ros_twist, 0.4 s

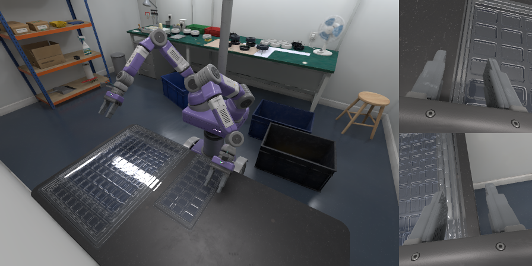R 544 -400 159, 79 0 -61, 0 -100 0, 50. L 562 287 56, 79 1 -61, 1 -100 0, 50. Camera 985 479 742, -65 -40 -65, -54 84 1

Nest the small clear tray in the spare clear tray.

right_twist: {linear: {x: 0.000, y: 0.000, z: 0.000}, angular: {x: 0.00, y: 0.00, z: 0.00}}
right_gripper: {position: 0.050}
left_twist: {linear: {x: 0.024, y: -0.001, z: -0.067}, angular: {x: 0.01, y: -0.02, z: -0.01}}
left_gripper: {position: 0.025}
